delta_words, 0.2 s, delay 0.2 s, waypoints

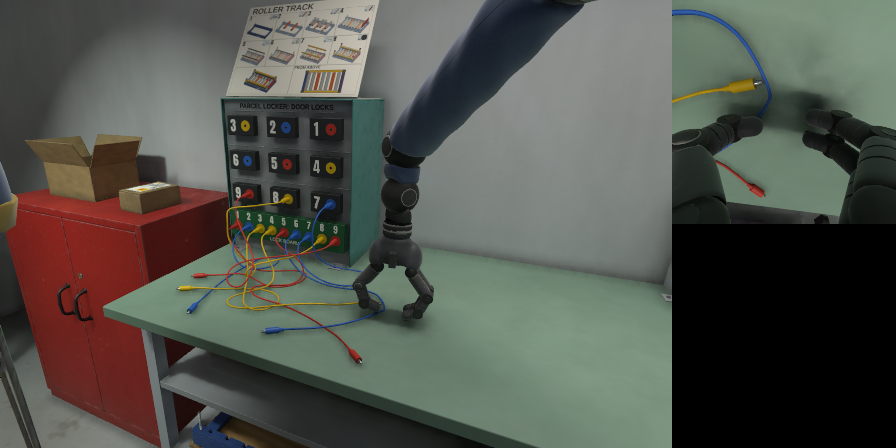R 124 449 750, -3 100 -7, 96 1 -28, 48, tips 0 -36 159, 15 34 160, -15 34 160. Base. Camera 464, 0 31 95, 100 -1 0

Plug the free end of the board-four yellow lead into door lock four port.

R up 12 tipaway 0 open 1t500500500i500500500m500500500 B500500500
